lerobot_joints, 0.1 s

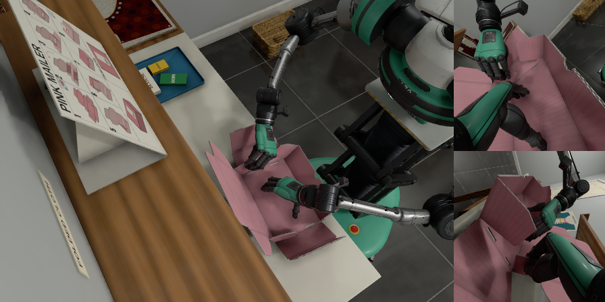R joints 22 49 -36 111 63 -36 -67, 507 -125 855, 65 5 -75, 5 99 11, 0, tips 10 35 124, 20 49 125, 4 49 125, -13 50 122, -27 49 109. L joints 34 21 -40 94 57 -69 -53, 478 8 814, 19 -2 -98, -6 100 -3, 96, tips 15 13 123, 21 -102 125, 5 -105 125, -12 -106 121, -28 -104 102. Torso joints 275. Base. Camera 876 306 1884, -27 -43 -86, -86 52 1
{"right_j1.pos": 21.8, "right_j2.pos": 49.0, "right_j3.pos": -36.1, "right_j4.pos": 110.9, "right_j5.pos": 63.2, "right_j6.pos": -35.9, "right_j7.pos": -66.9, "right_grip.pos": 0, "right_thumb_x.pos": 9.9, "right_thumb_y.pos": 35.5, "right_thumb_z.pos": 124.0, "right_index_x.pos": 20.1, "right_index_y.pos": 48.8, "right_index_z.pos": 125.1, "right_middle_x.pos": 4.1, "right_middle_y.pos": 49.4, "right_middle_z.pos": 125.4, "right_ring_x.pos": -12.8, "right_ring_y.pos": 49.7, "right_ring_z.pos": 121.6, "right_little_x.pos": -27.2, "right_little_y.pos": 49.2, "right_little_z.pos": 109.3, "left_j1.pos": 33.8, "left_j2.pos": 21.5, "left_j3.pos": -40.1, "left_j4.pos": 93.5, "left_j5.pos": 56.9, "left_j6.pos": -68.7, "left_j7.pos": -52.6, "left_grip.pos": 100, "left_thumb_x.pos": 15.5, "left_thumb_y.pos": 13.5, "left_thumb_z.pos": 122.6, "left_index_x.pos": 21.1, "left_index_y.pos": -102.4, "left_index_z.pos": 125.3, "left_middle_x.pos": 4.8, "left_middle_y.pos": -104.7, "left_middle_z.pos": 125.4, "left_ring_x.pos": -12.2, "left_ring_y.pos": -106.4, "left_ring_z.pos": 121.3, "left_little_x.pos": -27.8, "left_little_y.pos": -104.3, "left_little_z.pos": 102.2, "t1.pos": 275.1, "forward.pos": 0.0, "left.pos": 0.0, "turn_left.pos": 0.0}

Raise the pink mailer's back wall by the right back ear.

{"right_j1.pos": 19.8, "right_j2.pos": 49.6, "right_j3.pos": -35.9, "right_j4.pos": 111.9, "right_j5.pos": 61.6, "right_j6.pos": -33.8, "right_j7.pos": -66.6, "right_grip.pos": 0, "right_thumb_x.pos": 16.2, "right_thumb_y.pos": 51.1, "right_thumb_z.pos": 119.5, "right_index_x.pos": 20.2, "right_index_y.pos": 42.8, "right_index_z.pos": 122.8, "right_middle_x.pos": 4.4, "right_middle_y.pos": 45.3, "right_middle_z.pos": 123.4, "right_ring_x.pos": -12.3, "right_ring_y.pos": 47.4, "right_ring_z.pos": 120.6, "right_little_x.pos": -27.1, "right_little_y.pos": 49.2, "right_little_z.pos": 109.3, "left_j1.pos": 33.8, "left_j2.pos": 21.3, "left_j3.pos": -40.7, "left_j4.pos": 92.0, "left_j5.pos": 56.1, "left_j6.pos": -68.4, "left_j7.pos": -53.2, "left_grip.pos": 91, "left_thumb_x.pos": 14.1, "left_thumb_y.pos": 6.7, "left_thumb_z.pos": 124.7, "left_index_x.pos": 20.5, "left_index_y.pos": -91.4, "left_index_z.pos": 127.8, "left_middle_x.pos": 4.2, "left_middle_y.pos": -104.3, "left_middle_z.pos": 125.8, "left_ring_x.pos": -12.2, "left_ring_y.pos": -106.6, "left_ring_z.pos": 121.3, "left_little_x.pos": -27.9, "left_little_y.pos": -103.9, "left_little_z.pos": 102.4, "t1.pos": 274.6, "forward.pos": -0.1, "left.pos": -0.1, "turn_left.pos": 0.0}
